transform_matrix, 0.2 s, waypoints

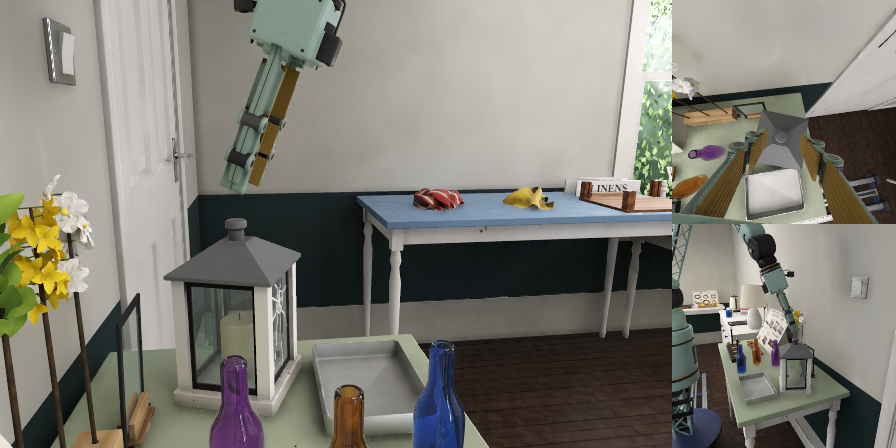R 581 -499 324, 35 -11 -93, -28 -96 0, 64. Camera 565 215 399, -15 -97 -21, -99 15 0
matrix: 0.893 -0.282 0.351 0.581 -0.261 -0.959 -0.107 -0.499 0.367 0.003 -0.930 0.324; gripper: 0.064

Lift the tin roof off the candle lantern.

matrix: 0.893 -0.282 0.352 0.582 -0.261 -0.959 -0.106 -0.497 0.367 0.003 -0.930 0.306; gripper: 0.046
